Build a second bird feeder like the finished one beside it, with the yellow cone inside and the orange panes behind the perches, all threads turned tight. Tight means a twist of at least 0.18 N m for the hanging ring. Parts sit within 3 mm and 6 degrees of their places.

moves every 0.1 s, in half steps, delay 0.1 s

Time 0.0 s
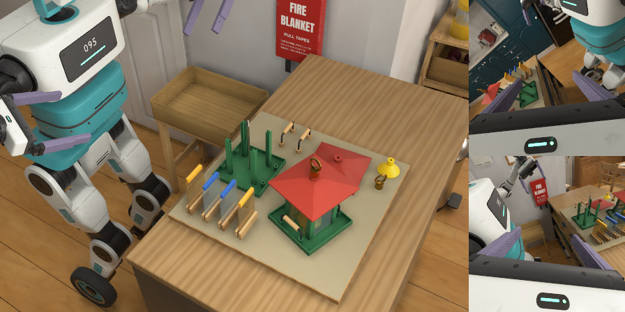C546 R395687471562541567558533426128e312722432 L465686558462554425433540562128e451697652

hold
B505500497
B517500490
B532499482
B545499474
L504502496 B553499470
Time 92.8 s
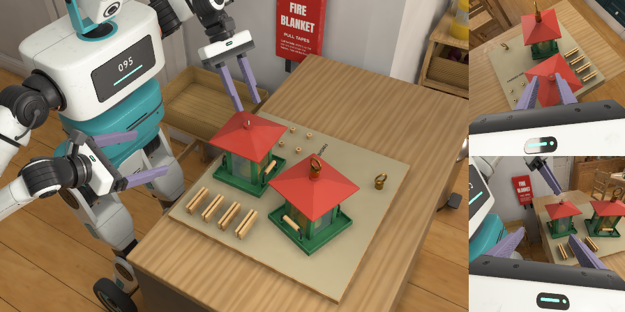C546 R443702454562541567565520427113e335714410 L500699489533582453418501443042e507649589

R588544517491486493500 L590528491496510500500
R588546519493484493500 L593532489496510498508
R587546521491484491500 L591536489498510498500
R587546523491484491500 L591536489498510498500e505526508
R585546526491486491500 L591536487496508496500e504522504
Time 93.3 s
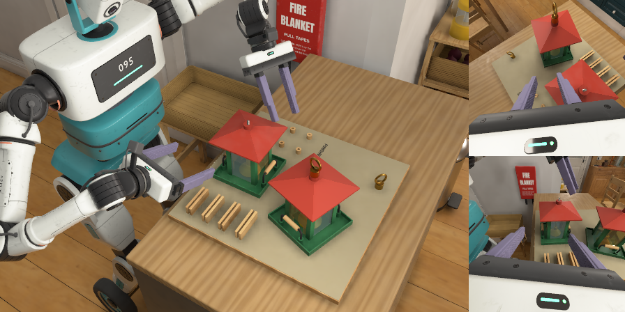C546 R469716460554542573578509438110e367724409 L527708486527581448412499452050e509661596

R581546528491486493497 L591538485496508496504e507522493
R571542529491488493497 L591540485498510498500
R559536528493490495500 L591540483496510498500
R541526524496494496500 L589540481496510498500
R526516517 L587540481496510496500
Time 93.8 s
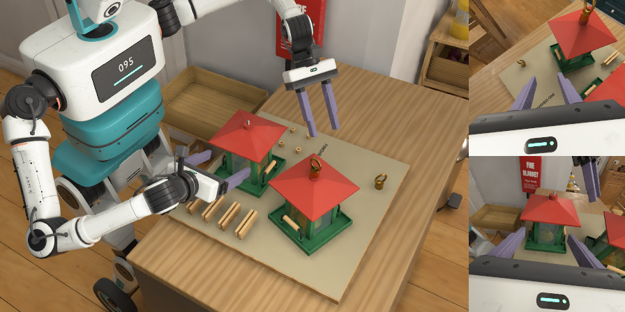C546 R486727468547544576585501447107e386728414 L552719482523579444408499460054e512668591

R511508509500500498500 L586542479498510496500
L586542479498508498503
R500500500 L582542476496508498500
L576544474496508496500
L562542476498508496500
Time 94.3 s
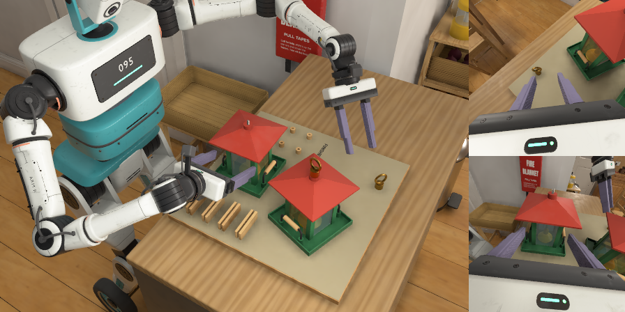C546 R488728469548544576585500447107e387728415 L575731476519577440405499469057e516677576

L546534477498506498500
L526524481
L511516487
L503508492
L502502496
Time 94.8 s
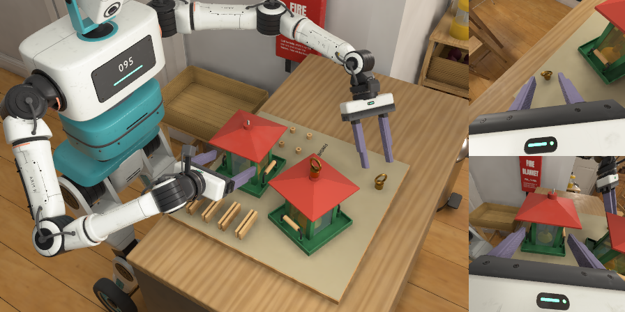C546 R488727469548544576585500447107e387728415 L581737472518577438404499471057e516681567

hold
hold
R502502504 L500502498
R507504509 L502506496
R512510517 L503512490
R515514525 L504518483
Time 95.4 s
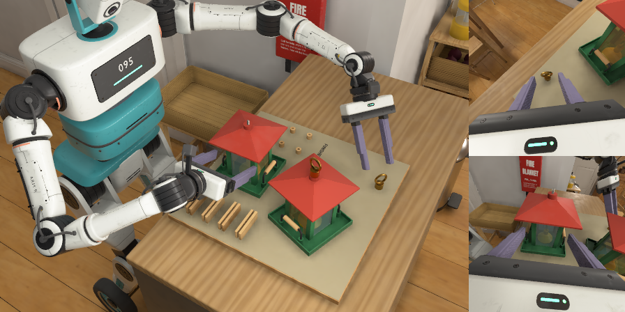C546 R489728470548544576585500447107e388729416 L582738471518577438404500471057e516682564

R517516528 L506522481
R519516528 L506524479
R517514526 L506522481
R515514525 L504518483
R512512519 L505516487
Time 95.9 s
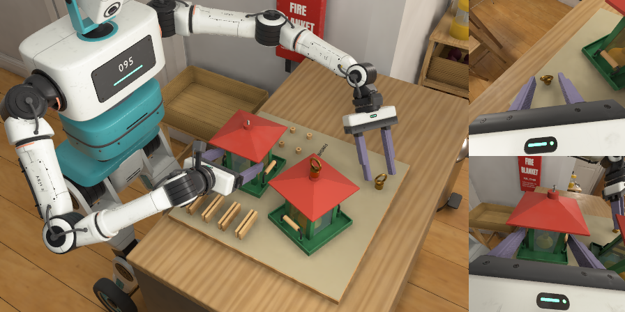C546 R493732477548544576585500447107e391730419 L583744466518577438404500471057e515685558

R510508515 L503512490
R505504508 L502506496
hold
L500500500
R500500500500500502460 L500500500500500500460
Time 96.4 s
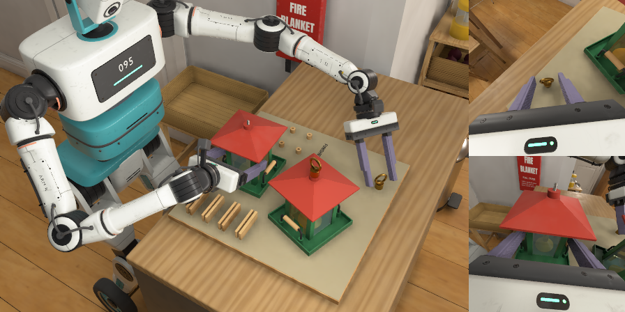C546 R495734480548544576585500447107e393731420 L584746464518577438404500471057e514687554

R500500500500500502460 L500500500500500500460
R500500500500500500460 L500500500500500500460
hold
hold
R500500500500500500460
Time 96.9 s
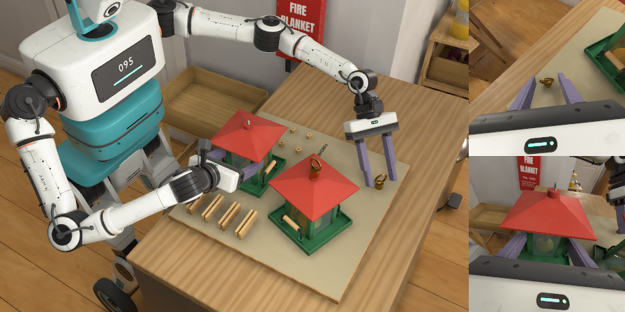C546 R495734480548544576585500447089e393731420 L584746464518577438404500471049e514687554

R500500500500500500490 L500500500500500500460
R500500500500500500490 L500500500500500500490
R500500500500500500490 L500500500500500500490
L500500500500500500490
hold
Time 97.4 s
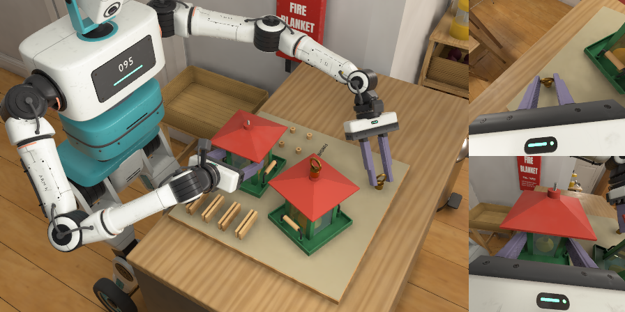C546 R495734480548544576585500447089e393731420 L584746464518577438404500471034e514687554

hold
hold
hold
hold
L500494500
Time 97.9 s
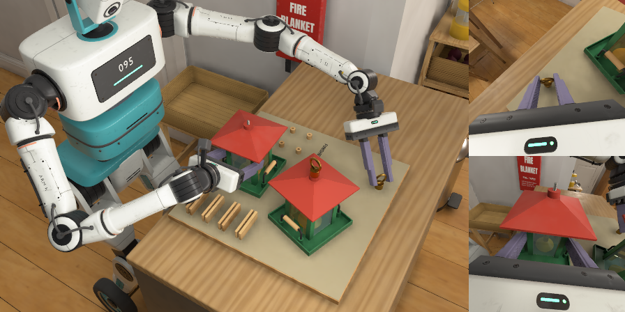C546 R495734480548544576585500447089e393731420 L584746464518577438404500471034e514687554

L500486500
L496472500500498500500
L488460501500496500500
L475448507500492500500
Re500500500 L459440510500488500500e506446564
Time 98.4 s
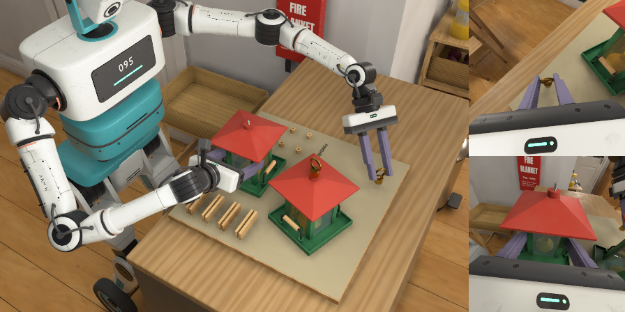C546 R495734480547544576585500447089e393731420 L581738465521577439405500468034e516681560

L439440514500484500500
L423444516500480500500
L415446517500478502500
L413448517500478504500
L411450517500478502500
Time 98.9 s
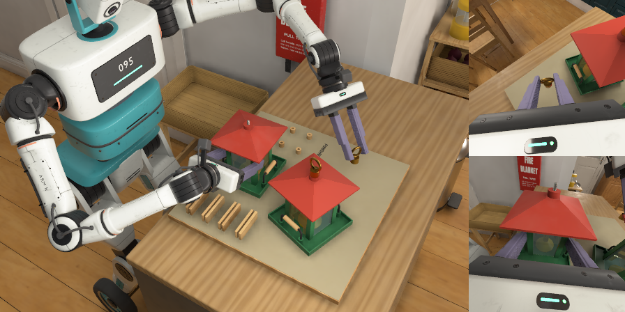C546 R495734480547544576585500447089e393731420 L561722470532576444413500450034e514665578

L411452517500476502500
L411452519502476502500
L411454517502478502500
L411454517500478502500e488460497
L411456519500476502500e485452489
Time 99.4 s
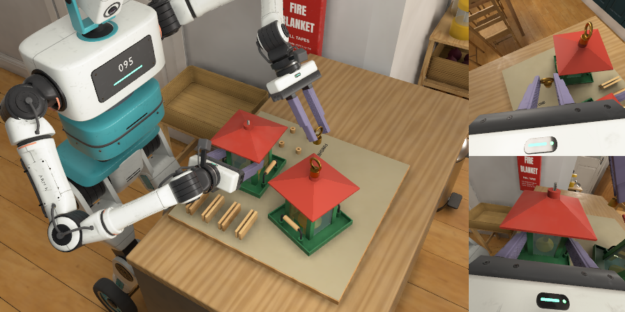C546 R495734480547544576585500447089e393731420 L537709475543576452426500433034e511654582

L409458519502476502500
L407460519502478500500
L405462520502478500500
L405466520502476502500
L413474517502478502500e475448454
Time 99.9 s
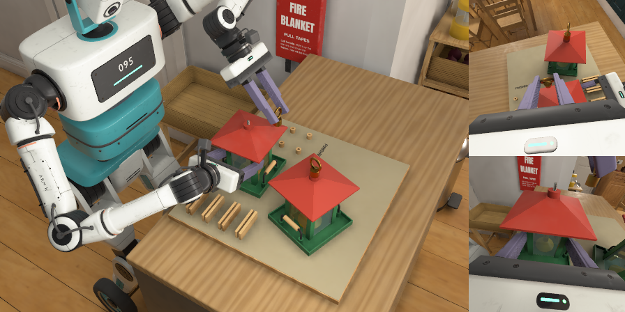C546 R495734480547544576585500447089e393731420 L515699480552576461441500420034e507644577

L423482516500482502500e472452459
L445494512500488502500
L467502507502492502500
L484508504
L494508501
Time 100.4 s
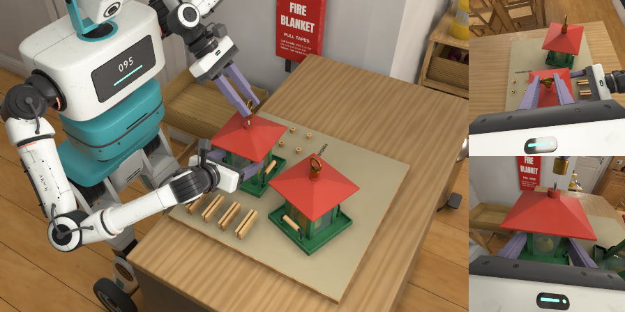C546 R495734480547544576585500447089e393731420 L500697483556577469452500412034e501634567

L498506500500500500500
hold
hold
hold
hold
